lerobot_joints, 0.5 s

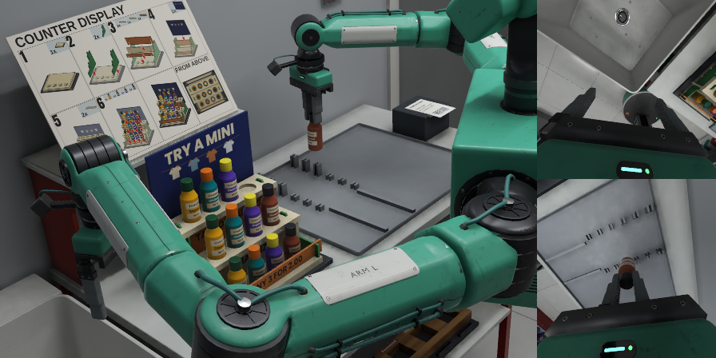R joints 97 73 -91 99 93 -95 -27, 548 -487 185, 0 0 -100, 79 -61 0, 23. L joints 98 53 -83 92 -85 103 -140, 617 343 259, 0 0 -100, 0 -100 0, 110. Torso joints 635. Base. Camera 36 1181 939, 32 -83 -46, -94 -32 -8
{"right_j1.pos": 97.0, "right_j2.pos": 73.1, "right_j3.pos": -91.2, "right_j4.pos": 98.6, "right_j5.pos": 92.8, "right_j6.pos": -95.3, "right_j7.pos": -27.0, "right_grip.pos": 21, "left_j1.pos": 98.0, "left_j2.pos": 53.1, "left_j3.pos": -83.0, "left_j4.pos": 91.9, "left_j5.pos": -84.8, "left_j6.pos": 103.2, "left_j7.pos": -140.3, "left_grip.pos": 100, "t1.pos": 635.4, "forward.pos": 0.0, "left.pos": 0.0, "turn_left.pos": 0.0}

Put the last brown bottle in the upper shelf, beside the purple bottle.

{"right_j1.pos": 100.1, "right_j2.pos": 60.5, "right_j3.pos": -87.9, "right_j4.pos": 105.4, "right_j5.pos": 97.7, "right_j6.pos": -99.2, "right_j7.pos": -52.6, "right_grip.pos": 0, "left_j1.pos": 97.9, "left_j2.pos": 53.1, "left_j3.pos": -83.0, "left_j4.pos": 92.0, "left_j5.pos": -84.8, "left_j6.pos": 103.1, "left_j7.pos": -140.3, "left_grip.pos": 100, "t1.pos": 636.2, "forward.pos": 0.0, "left.pos": 0.0, "turn_left.pos": 0.0}
